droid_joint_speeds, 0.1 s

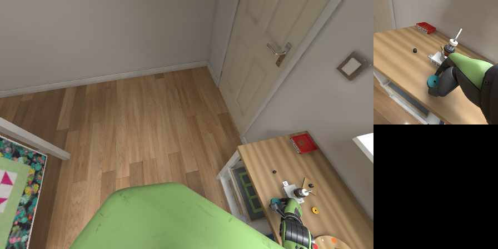R joints -25 22 102 -41 56, 354 -295 16, 14 20 -97, 82 -57 0, 23, tips 15 21 125, 15 73 126, 6 44 74, -10 40 66. Torso joints 870. Base. Camera 108 34 789, 44 26 -86, 51 -86 0

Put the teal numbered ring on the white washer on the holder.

[0.00, 0.00, 0.00, 0.00, 0.00, 0.93, 0.005, 0.057, -0.014, 0.005, -0.056, -0.015, 0.000, 0.000, -0.016, 0.000, 0.000, -0.015, 0.000, 0.000, 0.000, 0.00]
